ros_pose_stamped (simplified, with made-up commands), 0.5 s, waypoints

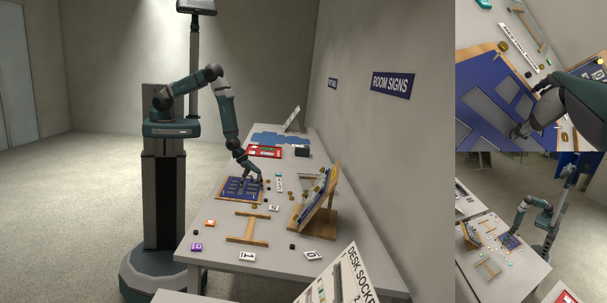R 364 444 22, 17 -7 -98, 36 93 -1, 61, tips 15 -6 124, 15 97 126, 7 42 70. Base. Camera 1713 40 606, -94 19 -28, 18 98 5
pose: {position: {x: 0.3635, y: 0.4438, z: 0.0216}, orientation: {x: 0.181, y: 0.979, z: -0.020, w: 0.090}}
gripper: {position: 0.0607}
thumb: {thumb_x: 0.0155, thumb_y: -0.0058, thumb_z: 0.1243}
index: {index_x: 0.0153, index_y: 0.0975, index_z: 0.1257}
middle: {middle_x: 0.0066, middle_y: 0.0425, middle_z: 0.0703}
base: {forward: 0.0000, left: 0.0000, turn_left: 0.000}

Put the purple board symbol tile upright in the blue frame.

pose: {position: {x: 0.3636, y: 0.4441, z: 0.0295}, orientation: {x: 0.183, y: 0.979, z: -0.024, w: 0.087}}
gripper: {position: 0.0590}
thumb: {thumb_x: 0.0153, thumb_y: -0.0034, thumb_z: 0.1244}
index: {index_x: 0.0153, index_y: 0.0969, index_z: 0.1255}
middle: {middle_x: 0.0066, middle_y: 0.0434, middle_z: 0.0733}
base: {forward: -0.0001, left: 0.0000, turn_left: 0.000}
